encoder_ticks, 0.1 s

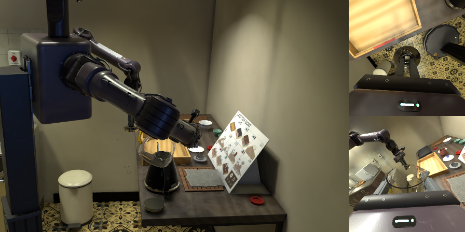R joints 56 75 -88 112 -2 39 -95, 450 -112 1177, 21 97 -16, 84 -26 -47, 84. L joints 103 52 -127 97 -63 5 -99, 479 300 1052, 0 0 -100, -80 -60 0, 13. Torso joints 929. Base. Camera -252 -1192 1640, 53 79 -31, 84 -54 6
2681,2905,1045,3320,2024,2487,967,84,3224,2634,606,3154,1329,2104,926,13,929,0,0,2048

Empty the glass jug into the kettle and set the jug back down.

2696,2918,1056,3256,2027,2531,886,74,3224,2634,606,3153,1329,2104,926,0,929,0,0,2048
